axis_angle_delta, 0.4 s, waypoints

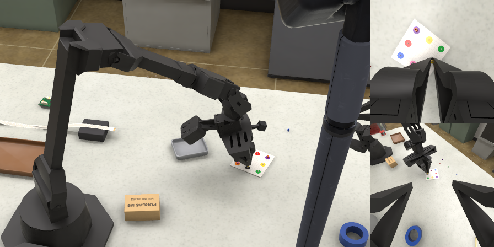R 279 -48 195, 31 76 -58, 92 -38 0, 66. L 320 138 22, 5 -25 -97, -96 -27 2, 4. Camera -637 39 967, 73 18 -66, 23 -97 -1

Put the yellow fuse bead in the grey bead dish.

right position: 0.0 0.0 0.0
left position: 0.4 0.7 2.0; rotation: -0.19 -0.18 0.97 1.1; gripper: 0.0
